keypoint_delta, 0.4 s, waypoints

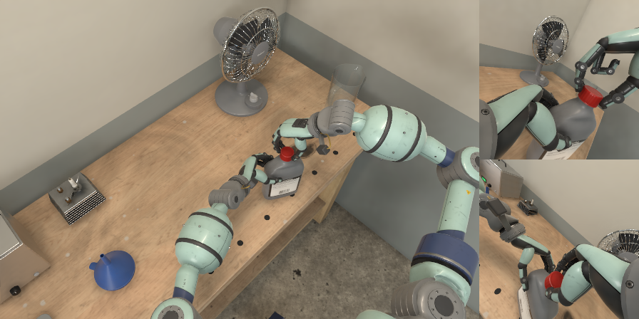R 148 820 584, 1 100 -1, -85 1 53, 30, tips 24 25 124, 23 71 125, 5 68 124, -10 43 56. L 118 905 574, 83 52 20, 23 1 -97, 51, tips 16 -15 125, 21 -80 125, 4 -80 125, -13 -77 121. Camera 1043, 1 83 56, 100 -1 0

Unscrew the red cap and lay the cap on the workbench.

R498499498494500532508500469t490529489i499483496m501488496r500500500 L501500501496500512504500485t500473494i500514498m500507499r500503500
